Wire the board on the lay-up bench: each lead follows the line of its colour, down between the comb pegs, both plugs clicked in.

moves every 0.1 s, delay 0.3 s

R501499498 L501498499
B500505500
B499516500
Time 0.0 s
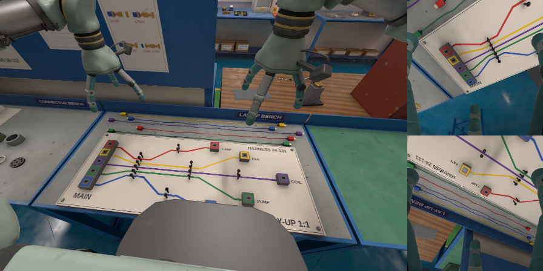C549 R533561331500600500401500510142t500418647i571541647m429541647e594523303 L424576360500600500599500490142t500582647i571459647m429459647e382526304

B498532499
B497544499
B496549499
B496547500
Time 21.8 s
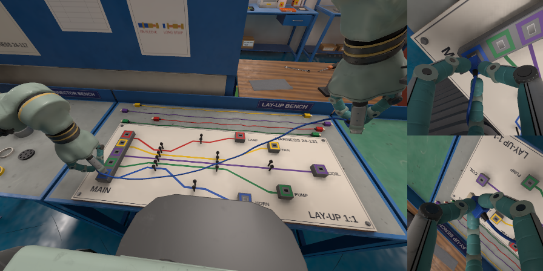C548 R574557310549587496414550508010t500492644i514505646m485505646e607502279 L411611314500600500510500599019t500516645i516493645m482492645e355549271

Lm500499500
hold
hold
hold
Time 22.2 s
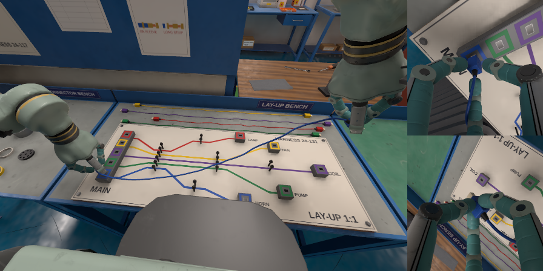C548 R574557310549587496414550508010t500492644i514505646m485505646e607502279 L411611314500600500510500599025t500520646i518490646m482489647e355549271

hold
hold
Lm500501500
L502498497t500496500i496502500m504503500
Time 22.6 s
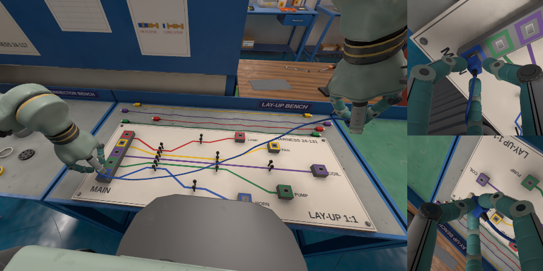C548 R574557310549587496414550508010t500492644i514505646m485505646e607502279 L411611314500600500510500599025t500520646i518490646m482490647e355549271

L504498496
Lt500495500i496502500m505502500
Lt500495500i496502500m505502500
L502498498t500496500i496502500m505502500
L501499499t500495500i496502500m504502500
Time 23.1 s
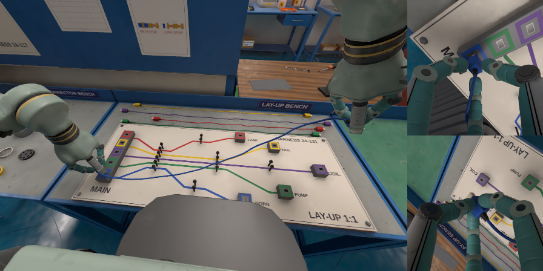C548 R574557310549587496414550508010t500492644i514505646m485505646e607502279 L411611314500600500510500599018t500517646i515492647m485492647e355549271

L499500501t500499500i498501499m502501499
L496502503t500494498i492504496m508505496
L496504503t500490495i486508492m514508492
L497507502t500488494i483510490m517509490
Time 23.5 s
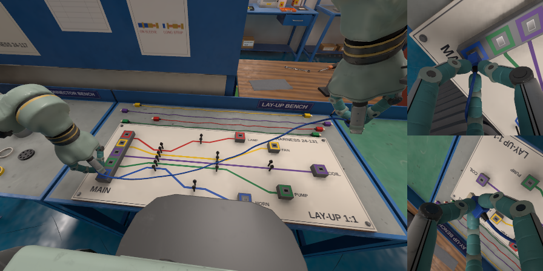C548 R574557310549587496414550508010t500492644i514505646m485505646e607502279 L412611313500600500510500599008t500511646i511493647m490494647e355549271

L499510502t500489494
L499512501
L500513501
L500512501
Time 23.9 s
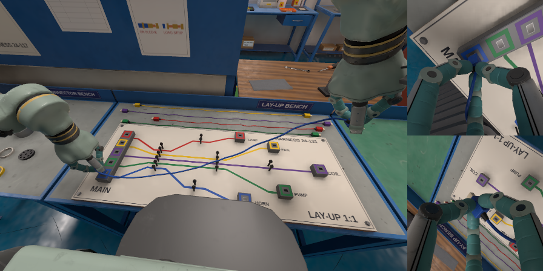C548 R574557310549587496414550508010t500492644i514505646m485505646e607502279 L411611314500600500510500599005t500509646i511493647m492495645e355549272

L500512501
hold
hold
hold
